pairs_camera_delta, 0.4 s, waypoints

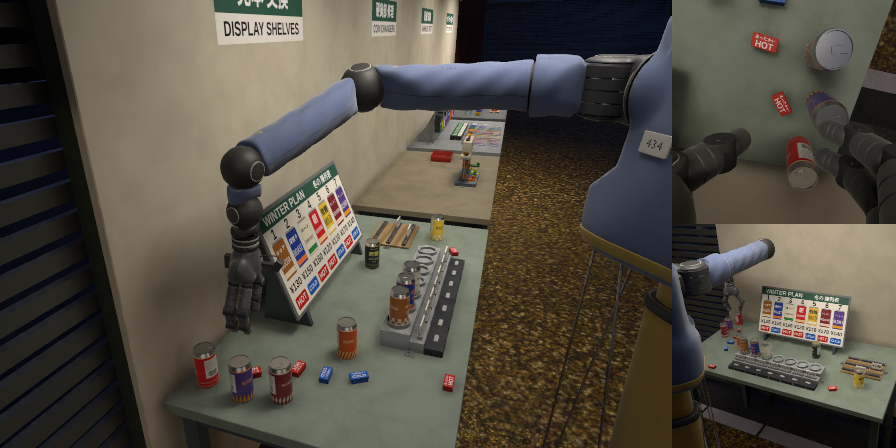R -207 213 1101, -5 92 40, -20 38 -90, 63, tips 0 -44 176, 15 42 178, -15 42 178. Base. Camera 797, -1 -92 -38

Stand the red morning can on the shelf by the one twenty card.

position x=-92 y=+26 z=+1 rotation rx=+1.4 ry=+24.7 rz=+12.3 grip=+1 thumb thumb_x=+0 thumb_y=+0 thumb_z=+0 index index_x=+0 index_y=+0 index_z=+0 middle middle_x=+0 middle_y=+0 middle_z=+0 | base forward=+0 left=+0 turn_left=+0.0
